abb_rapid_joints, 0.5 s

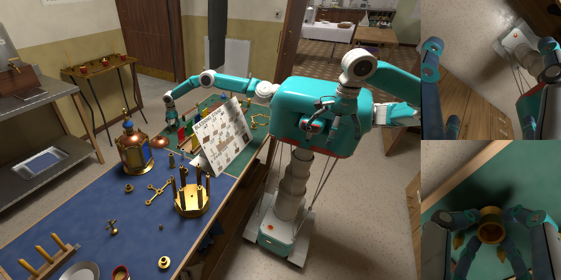R joints 55 97 -130 47 -13 56 10, 169 -830 833, 0 0 -100, -15 99 0, 37, tips 0 -25 123, 26 0 123, 0 25 123, -25 0 123. L joints 119 38 -66 76 -61 111 -18, 413 67 1245, 0 0 -100, 0 -100 0, 126, tips 0 73 123, 73 0 123, 0 -73 123, -73 0 123. Torso joints 428. Base. Camera 1113 22 1645, -69 -41 -60, -50 86 -1
T_ROB_R: MoveAbsJ [55.2,97.5,-130.1,46.7,-13.5,55.6,10.0], vmax, fine, tool0;
T_ROB_R: g_MoveTo 36.8;
T_ROB_R: Set_thumb [0.0,-24.9,123.3];
T_ROB_R: Set_index [25.7,0.0,123.0];
T_ROB_R: Set_middle [0.0,25.3,123.4];
T_ROB_R: Set_ring [-25.3,0.0,123.4];
T_ROB_L: MoveAbsJ [119.4,38.1,-65.9,75.8,-61.4,110.9,-18.1], vmax, fine, tool0;
T_ROB_L: g_MoveTo 126.1;
T_ROB_L: Set_thumb [0.0,72.7,123.1];
T_ROB_L: Set_index [72.8,0.0,123.1];
T_ROB_L: Set_middle [0.0,-72.8,123.1];
T_ROB_L: Set_ring [-72.8,0.0,123.1];
Set_torso [428.1];
Set_base [0.0,0.0,0.0];

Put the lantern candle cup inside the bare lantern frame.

T_ROB_R: MoveAbsJ [55.0,97.3,-130.0,46.4,-13.3,55.8,9.7], vmax, fine, tool0;
T_ROB_R: g_MoveTo 13.2;
T_ROB_R: Set_thumb [0.0,-19.6,122.6];
T_ROB_R: Set_index [21.1,0.0,123.2];
T_ROB_R: Set_middle [0.0,19.3,123.5];
T_ROB_R: Set_ring [-18.9,0.0,122.6];
